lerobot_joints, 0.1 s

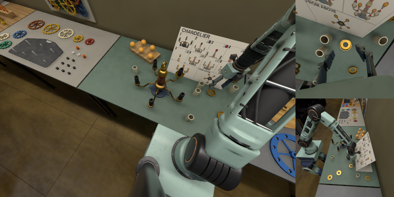R joints 2 35 -12 106 11 40 -53, 502 -89 92, 0 1 -100, 55 -84 -1, 82. Torso joints 368. Base. Camera -24 160 683, 40 18 -90, 42 -91 0
{"j1.pos": 1.6, "j2.pos": 35.2, "j3.pos": -11.9, "j4.pos": 105.8, "j5.pos": 11.3, "j6.pos": 40.4, "j7.pos": -53.4, "grip.pos": 60, "t1.pos": 368.0, "forward.pos": 0.0, "left.pos": 0.0, "turn_left.pos": 0.0}

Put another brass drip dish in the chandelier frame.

{"j1.pos": 1.5, "j2.pos": 35.7, "j3.pos": -11.7, "j4.pos": 105.9, "j5.pos": 11.1, "j6.pos": 39.6, "j7.pos": -53.7, "grip.pos": 60, "t1.pos": 368.0, "forward.pos": -0.1, "left.pos": 0.2, "turn_left.pos": 0.0}
